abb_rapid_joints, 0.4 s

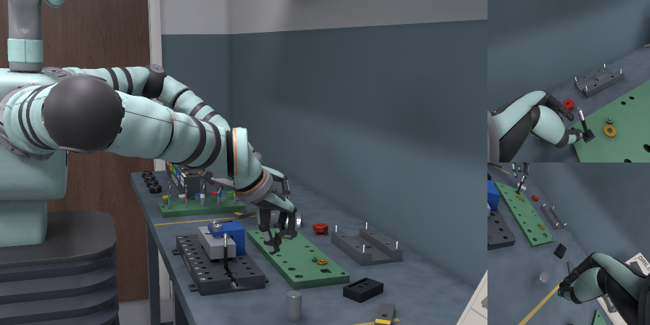R joints 50 97 -60 126 76 -48 55, 427 -325 154, 0 0 -100, 96 26 0, 0, tips 12 32 105, 16 41 105, 6 37 60. L joints 86 55 -107 85 67 -17 89, 594 161 87, 0 -45 -89, -100 0 0, 10, tips 13 -23 104, 13 -55 106, 5 -37 63. Torso joints 312. Base. Camera 120 -1240 500, 26 95 -20, 96 -26 -1
T_ROB_R: MoveAbsJ [49.8,96.7,-59.5,125.9,76.3,-48.0,55.4], vmax, fine, tool0;
T_ROB_R: g_MoveTo 0.0;
T_ROB_R: Set_thumb [11.7,32.0,104.5];
T_ROB_R: Set_index [15.5,40.8,104.8];
T_ROB_R: Set_middle [5.6,36.7,59.7];
T_ROB_L: MoveAbsJ [86.2,55.2,-106.8,85.5,66.7,-17.2,89.4], vmax, fine, tool0;
T_ROB_L: g_MoveTo 9.9;
T_ROB_L: Set_thumb [12.7,-23.3,104.2];
T_ROB_L: Set_index [13.0,-55.0,105.6];
T_ROB_L: Set_middle [5.4,-36.6,62.6];
Set_torso [312.4];
Set_base [0.0,0.0,0.0];

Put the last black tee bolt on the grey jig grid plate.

T_ROB_R: MoveAbsJ [49.8,96.7,-59.5,125.8,76.3,-48.0,55.4], vmax, fine, tool0;
T_ROB_R: Set_thumb [12.0,34.9,103.7];
T_ROB_R: Set_index [15.5,41.8,104.7];
T_ROB_R: Set_middle [5.6,36.7,60.3];
T_ROB_L: MoveAbsJ [83.7,54.5,-104.8,84.3,64.0,-17.6,90.9], vmax, fine, tool0;
T_ROB_L: g_MoveTo 10.1;
T_ROB_L: Set_thumb [13.0,-23.0,104.6];
T_ROB_L: Set_index [12.8,-55.3,105.7];
T_ROB_L: Set_middle [5.2,-36.6,62.1];
